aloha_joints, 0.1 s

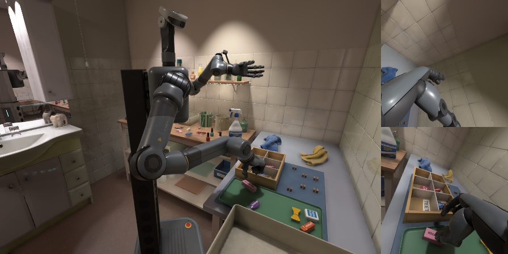R joints -27 42 -16 133 25 -47 21, 406 -224 87, 5 19 -98, 97 24 10, 22, tips 17 19 124, 26 72 125, 6 44 74, -13 40 66. L joints 39 62 -10 137 -146 64 -21, 531 66 568, 59 -79 14, -79 -54 30, 96, tips 17 13 122, 29 -106 123, 6 -107 125, -18 -107 121. Torso joints 763. Base. Camera 32 -875 552, 13 94 -32, 99 -14 -1
[0.681, 1.090, -0.171, 2.395, -2.555, 1.112, -0.373, 1.00, 0.017, 0.013, 0.122, 0.029, -0.106, 0.123, 0.006, -0.107, 0.125, -0.018, -0.107, 0.121, -0.465, 0.737, -0.285, 2.319, 0.429, -0.827, 0.360, 0.23, 0.017, 0.019, 0.124, 0.026, 0.072, 0.125, 0.006, 0.044, 0.074, -0.013, 0.040, 0.066, 0.763, 0.000, 0.000, 0.000]

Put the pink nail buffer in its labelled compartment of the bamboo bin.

[0.679, 1.091, -0.170, 2.393, -2.554, 1.110, -0.373, 1.00, 0.017, 0.013, 0.122, 0.029, -0.106, 0.124, 0.006, -0.107, 0.125, -0.018, -0.107, 0.121, -0.491, 0.810, -0.245, 2.261, 0.643, -0.723, 0.284, 0.23, 0.017, 0.020, 0.124, 0.026, 0.073, 0.125, 0.006, 0.044, 0.075, -0.013, 0.040, 0.066, 0.763, 0.000, 0.000, 0.000]
